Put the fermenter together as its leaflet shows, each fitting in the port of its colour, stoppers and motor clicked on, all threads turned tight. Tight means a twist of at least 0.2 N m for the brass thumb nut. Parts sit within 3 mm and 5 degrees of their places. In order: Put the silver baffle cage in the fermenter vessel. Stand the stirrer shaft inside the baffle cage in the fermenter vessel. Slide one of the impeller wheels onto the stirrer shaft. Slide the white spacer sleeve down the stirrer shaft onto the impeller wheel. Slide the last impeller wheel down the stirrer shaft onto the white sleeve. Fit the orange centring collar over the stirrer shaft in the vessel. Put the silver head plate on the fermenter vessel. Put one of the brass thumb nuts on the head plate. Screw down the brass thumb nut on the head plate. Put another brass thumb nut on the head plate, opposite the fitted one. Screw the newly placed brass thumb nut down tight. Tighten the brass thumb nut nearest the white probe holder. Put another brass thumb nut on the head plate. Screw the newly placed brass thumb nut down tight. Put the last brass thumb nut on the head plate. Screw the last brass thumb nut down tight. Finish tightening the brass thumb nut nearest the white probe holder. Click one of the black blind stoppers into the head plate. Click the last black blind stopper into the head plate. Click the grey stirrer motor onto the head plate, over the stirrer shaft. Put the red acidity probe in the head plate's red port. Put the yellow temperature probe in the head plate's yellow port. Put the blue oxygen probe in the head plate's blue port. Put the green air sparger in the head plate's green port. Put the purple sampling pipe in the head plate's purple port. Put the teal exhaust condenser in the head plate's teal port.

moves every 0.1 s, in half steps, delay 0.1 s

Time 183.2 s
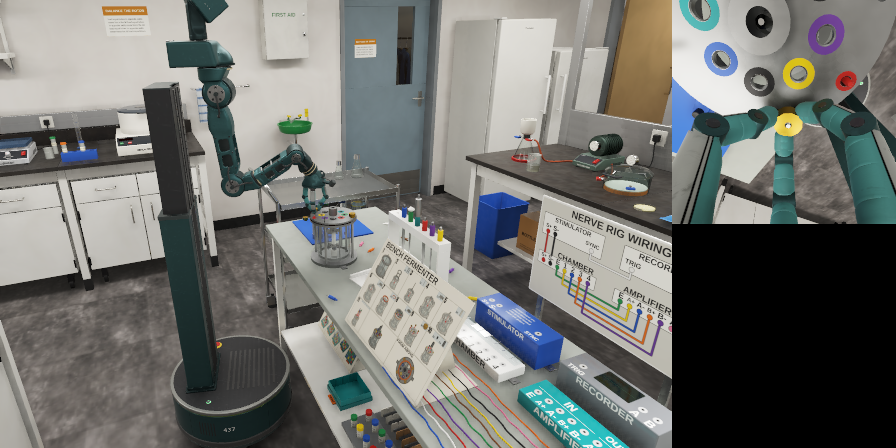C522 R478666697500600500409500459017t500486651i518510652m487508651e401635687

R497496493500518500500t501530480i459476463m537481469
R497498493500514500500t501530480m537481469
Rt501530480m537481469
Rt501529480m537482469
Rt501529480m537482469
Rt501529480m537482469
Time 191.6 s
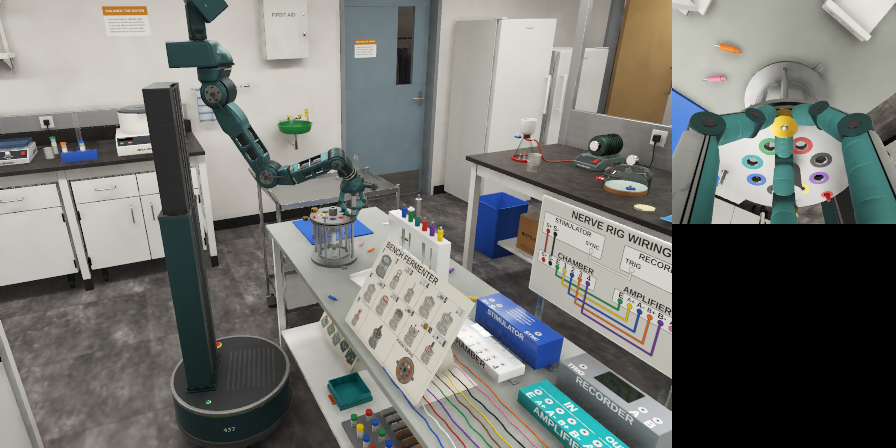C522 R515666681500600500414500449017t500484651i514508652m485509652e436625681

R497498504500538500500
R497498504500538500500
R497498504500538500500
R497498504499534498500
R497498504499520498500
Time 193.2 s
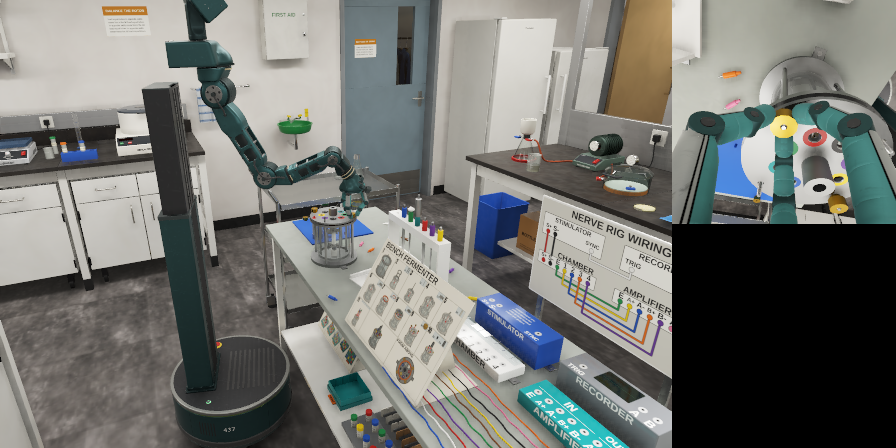C522 R515666681500600501401500485022t500481651i516509653m483510653e434626683

Rt500499499i501500499m499501499
R499500503t500495500i505503499m495503500
Rt500493501i506503499m495503500
Rt500493501i506503499
Rt500497501i503502501
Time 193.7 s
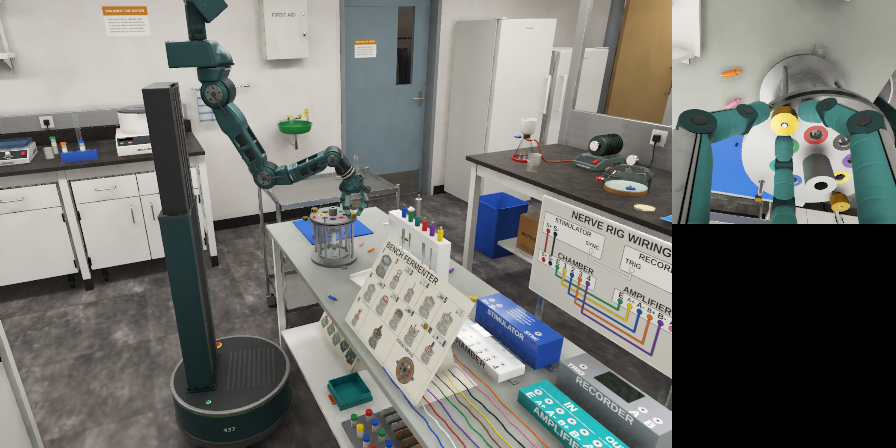C522 R515666681500600501401500485035t500474652i522513651m478513652e434626684

Ri501500501
hold
R500498500498494501500
R500500500498470501500
R500500500500442500500
R501500497502428499500
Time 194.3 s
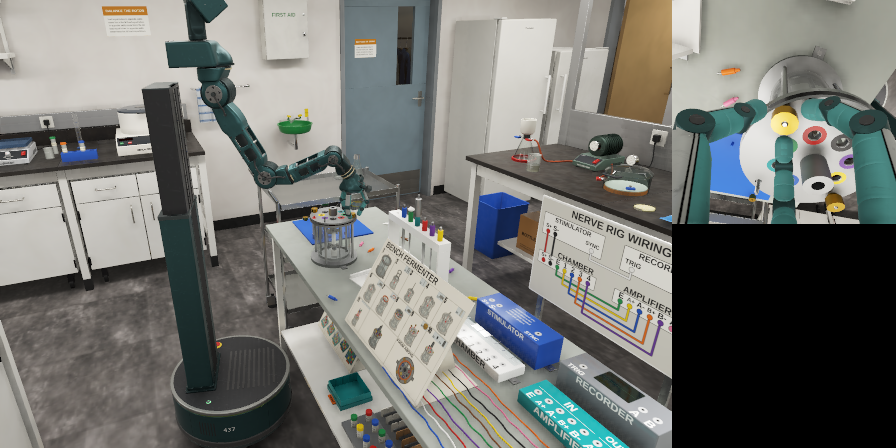C522 R515666681500600500404500471036t500473652i523513652m477513652e435626682

R501500497502426499500
R500500500500426500500
R500500500500426500500
R500500500500426500500
R500500500500430500500
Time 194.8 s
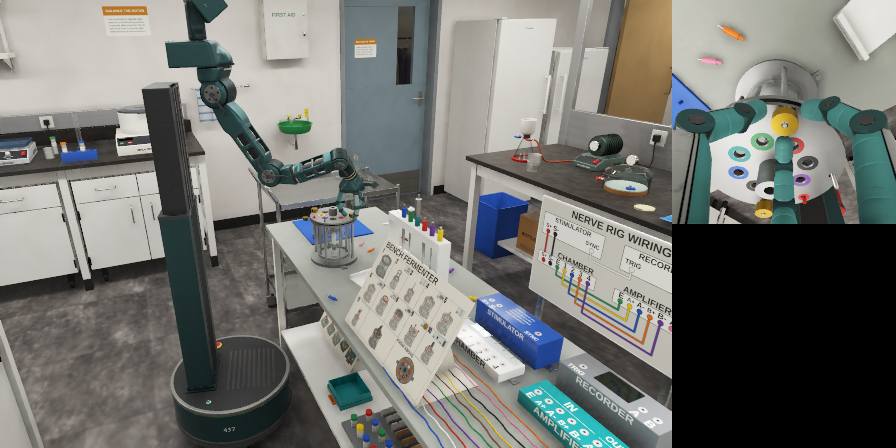C522 R515666681500600500445500417036t500473652i523513652m477513652e442621678

R502500499500456500500
hold
hold
R498498501500500500500
hold
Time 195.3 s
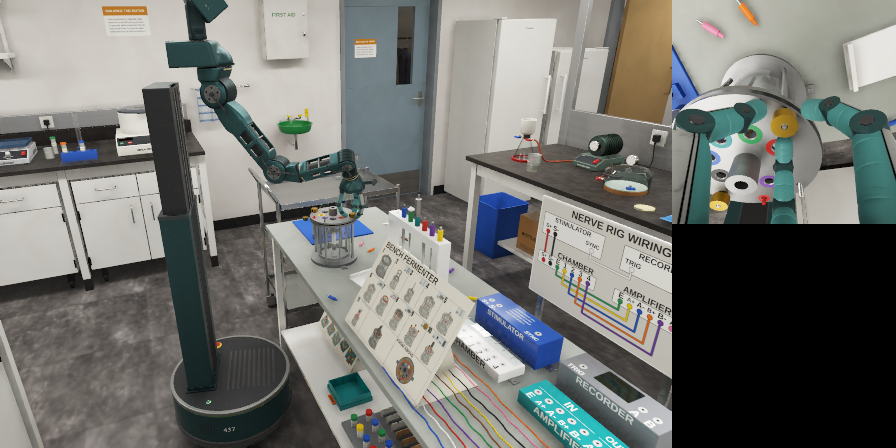C522 R515666681500600500468500405036t500473652i523513652m477513652e445619677

R500500500t500502500i498499500m502499500
Rt500504500i496498500m504498500
Rt500504500
Rt500504500i496498500m504498500
Rt500504500i496498500m504498500
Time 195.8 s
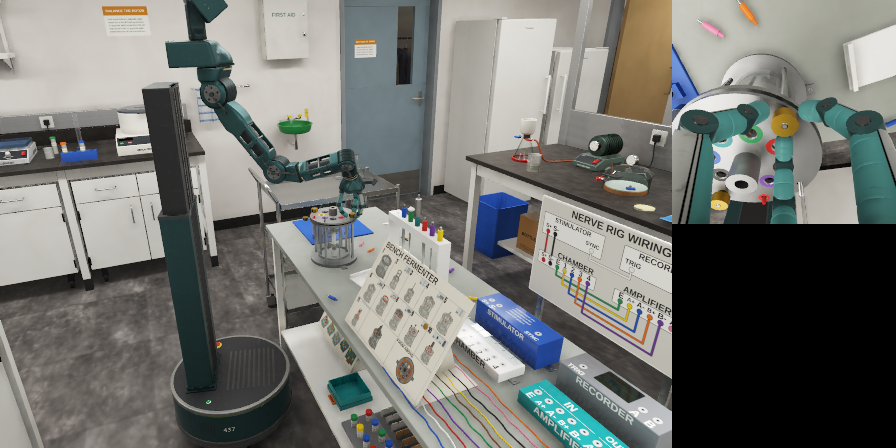C522 R515666681500600500468500405029t500477652i520512652m481511652e445619677

Rt500504500i496498500m504498500
Rt500504500i496498500m504498500
Rt500499500i498499500m499500500
Rt500512494i484491491m516491491
Rt500525485i469482477m531482477
Rt500527484i467481474m533481474
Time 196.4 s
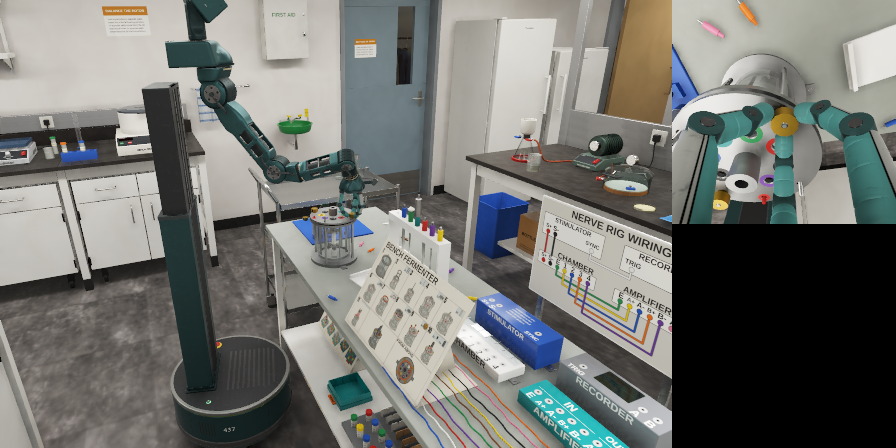C522 R515666681500600500468500405020t500482652i516509652m484509652e445619677

Rt500523487i471483478m529483479
R500498500500502500500t500522488m528484480
R500498500500514500500
R500498500500528500500
R500498500500536500500t500525485i467481474m531482475
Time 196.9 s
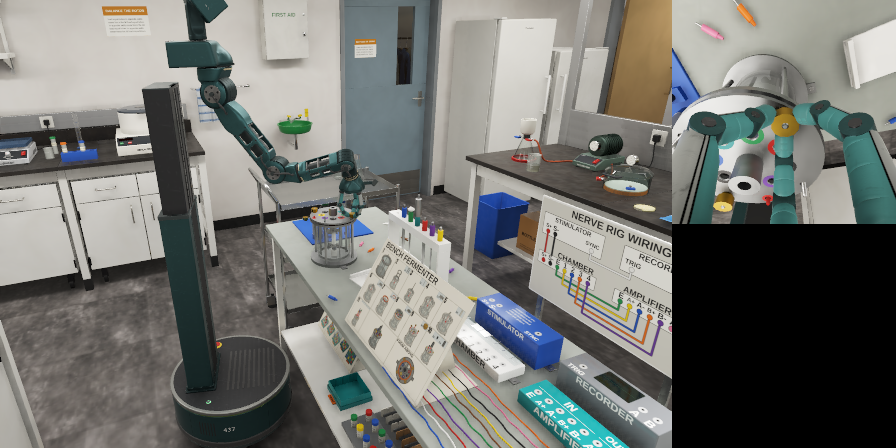C522 R515666681500600500459500409018t500483651i516509652m485509651e444620678

R500498500500538500500t500528483i464479470m535480471
R499498498502538499500t500530480i461478465m538478466
R497498499502536499500
R496498500500536500500i463479467
R496498502500536500500
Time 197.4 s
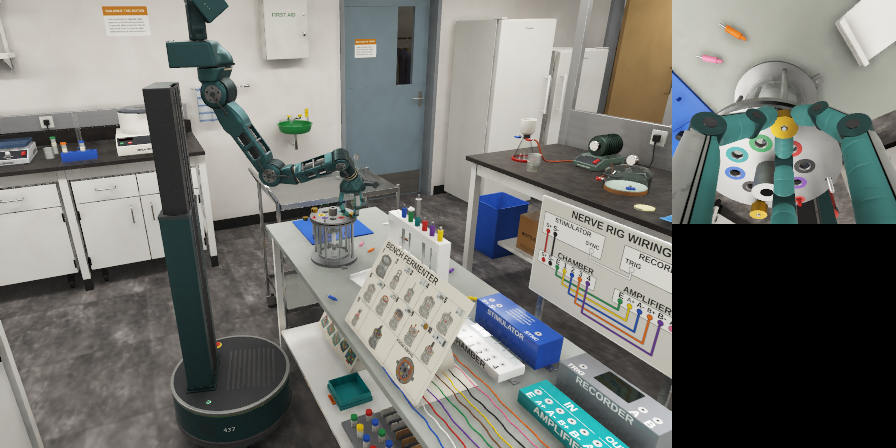C522 R515666681500600500432500426017t500485650i514508651m484509652e440623679

R495498503500528500500
R495498503500520500500
R495498503500516500500
R495498503500514500500
R495498503500514500500
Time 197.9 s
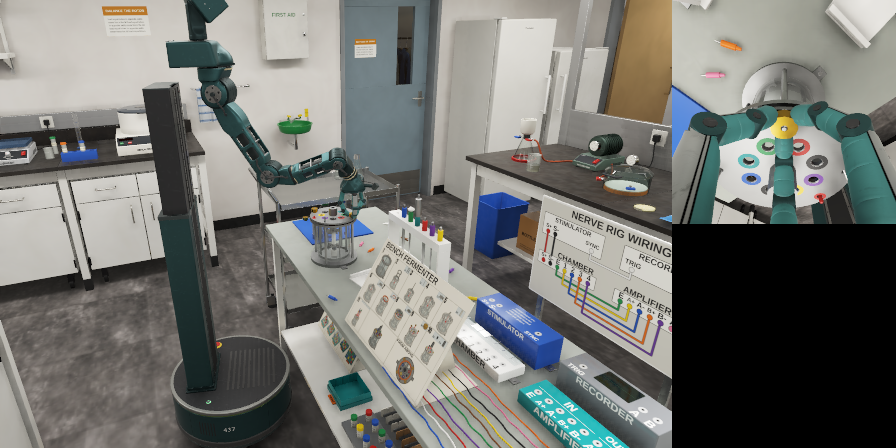C522 R515666681500600500421500439017t500485650i514508651m483510652e438624680

R495498503500514500500
R495498503500516500500t500528482i463480467
R495498503500516500500i463480467
R495498503500514500500i463481467
R495498504500514500500i463481467m540477465
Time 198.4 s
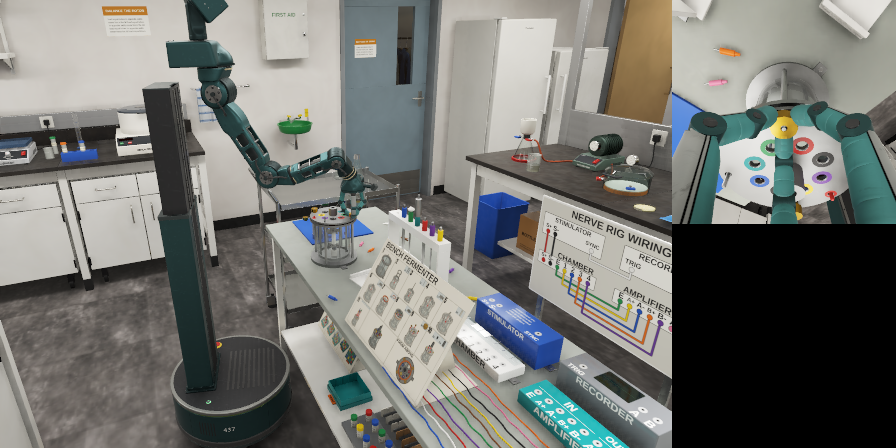C522 R515666681500600500415501448017t500485650i514508651m483510652e436625681

R495498504500514500500i463481467
R495498504500514500500i463481467
Ri463481467
R495498504500506500500i463481467
Ri463481467
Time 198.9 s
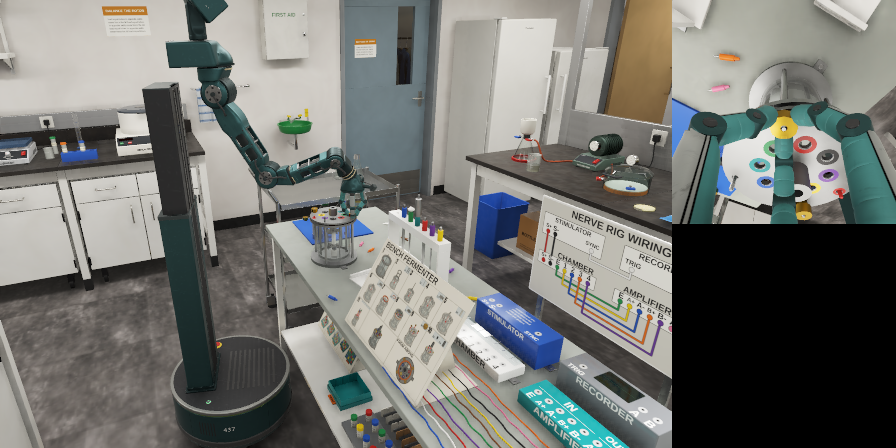C522 R515666681501600500411501454017t500485650i514508651m483510652e436625681

Ri463482467
Rt499528482i462482467
Rt499528482i462482467
R498498501500500500500t499528482i462482467m540477464
Rt499528482i462482467
Rt499528482i462482467
Rt499528482i462483467
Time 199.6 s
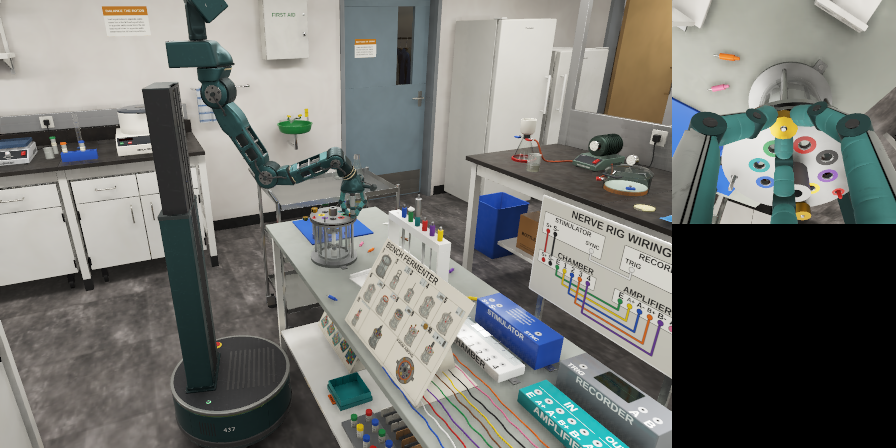C522 R515666680501600500412501453017t500485650i513508651m483510652e436625681

R498500501500500500500t499528482i462483467
Rt499528482i462483467
Rt499527482i462483467
Rt499527483i463483468
Rt499526483i465482469m539478466
R498498501500504500500t500513493i480491488m522488487
R495498504500508500500t500499500i499500500m501500500
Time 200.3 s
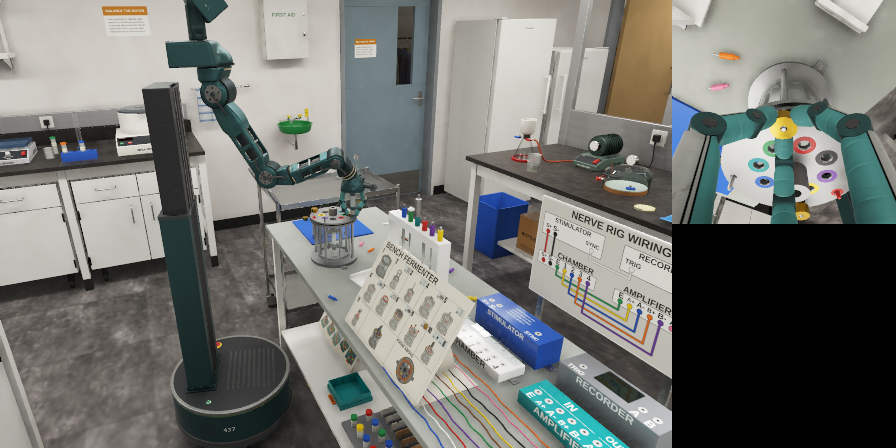C522 R515666680500600500412500453017t500484650i513508651m483510652e436625681

Ri501500500m499500500
Rt500499500i501501500
Rt500499499i500500499m499501499
Rt500498500i501501499m498501500
Rt500494500i505503499m496503500
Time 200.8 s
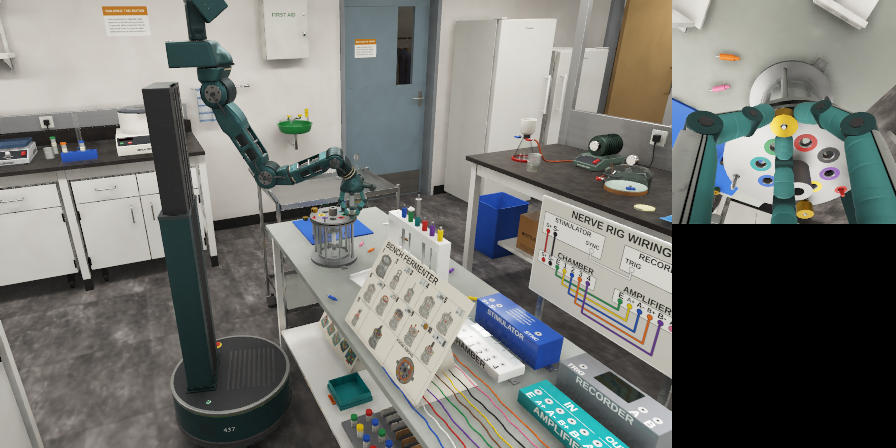C522 R515666681500600500411501455024t500481651i517510652m481511652e436625681

Rt500492501i506504499
Rt500495501i506503500
Rt500498501i503502501
Ri500500501
hold
R500488500
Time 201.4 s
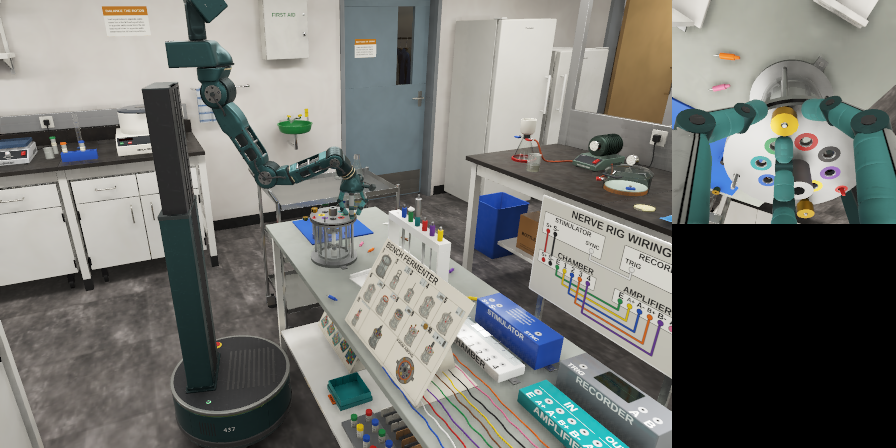C522 R515666681500600500411500455036t500474652i523513652m477513652e436625681

R500470500
R495462509
R487466524500498500500
R473474550498492501500
R461478576498488501500
